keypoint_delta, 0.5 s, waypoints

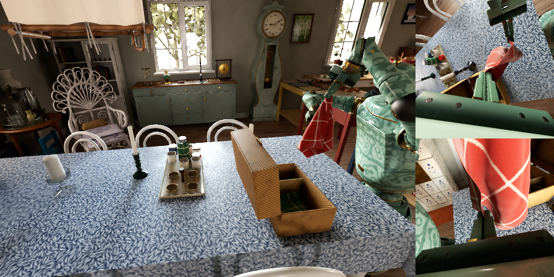R 593 443 958, -11 49 -86, -99 -6 10, 2. L 540 234 884, -31 92 25, 75 40 -53, 1. Base. Camera 683, -1 44 90, 100 3 0

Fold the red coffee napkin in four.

R501474531494537528503537526 L512512508498502490502506482
